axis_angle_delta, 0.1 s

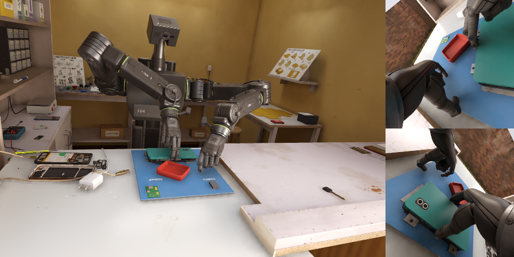R 480 56 28, 2 -8 -100, 99 15 1, 71, tips 13 -2 105, 20 82 105, 5 82 105, -8 34 48, -18 34 44. L 559 163 7, 0 -1 -100, -80 60 -1, 34, tips 13 -7 93, 13 -71 94, 5 -36 63, -8 -34 55, -18 -33 50. Base. Camera 1260 -37 375, -93 19 -31, 16 98 12

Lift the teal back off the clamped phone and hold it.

right position: 0.0 0.0 0.3; rotation: -0.02 -0.99 -0.14 0.2; gripper: 5.6; thumb: 0.6 6.3 -2.0; index: -0.2 -3.6 -0.3; middle: -0.1 -3.3 -0.7; ring: 0.0 0.0 0.0; little: 0.0 0.0 0.0
left position: 0.0 -0.1 -0.9; rotation: 0.34 0.89 0.30 0.5; gripper: 3.7; thumb: 0.4 0.0 0.2; index: -0.1 -0.5 0.2; middle: 0.0 0.0 0.0; ring: 0.0 0.0 0.0; little: 0.0 0.0 0.0
base: 0.0 0.0 0.0
